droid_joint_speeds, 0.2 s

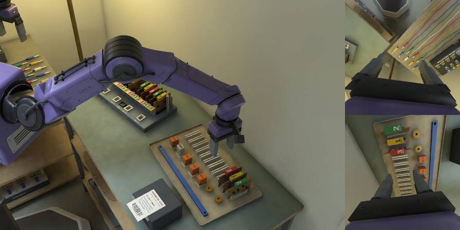R joints 155 45 -46 78 6 -62 -90, 333 -696 133, 0 0 -100, -81 59 0, 55. L joints 137 53 56 114 85 103 -161, 443 217 266, 0 0 -100, 0 100 0, 94. Torso joints 741. Base. Camera -435 -858 1018, 66 29 -69, 40 -91 0

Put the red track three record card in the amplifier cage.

[-0.05, 0.34, -0.05, -0.44, 0.00, -0.16, -0.15, 0.42, 0.00, 0.00, 0.00, 0.00, 0.00, 0.00, 0.00, 0.00, 0.000, 0.000, 0.000, 0.00]
